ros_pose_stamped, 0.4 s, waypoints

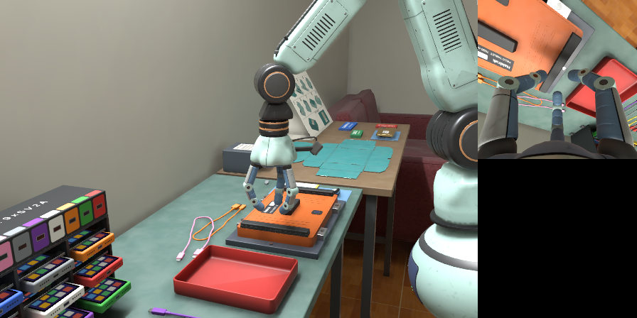R 320 133 99, 1 0 -100, 1 100 0, 39, tips 0 -27 147, 24 14 146, -24 14 146. Base. Camera 43 994 445, 37 -89 -26, -93 -37 -3
pose: {position: {x: 0.3196, y: 0.1326, z: 0.0990}, orientation: {x: 0.005, y: 1.000, z: -0.002, w: 0.003}}
gripper: {position: 0.0395}
thumb: {thumb_x: 0.0000, thumb_y: -0.0274, thumb_z: 0.1465}
index: {index_x: 0.0241, index_y: 0.0140, index_z: 0.1465}
middle: {middle_x: -0.0241, middle_y: 0.0140, middle_z: 0.1464}
base: {forward: 0.0000, left: 0.0000, turn_left: 0.000}

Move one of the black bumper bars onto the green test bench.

pose: {position: {x: 0.3185, y: 0.1354, z: 0.0508}, orientation: {x: 0.004, y: 1.000, z: 0.003, w: 0.004}}
gripper: {position: 0.0399}
thumb: {thumb_x: 0.0000, thumb_y: -0.0277, thumb_z: 0.1466}
index: {index_x: 0.0243, index_y: 0.0145, index_z: 0.1466}
middle: {middle_x: -0.0243, middle_y: 0.0145, middle_z: 0.1466}
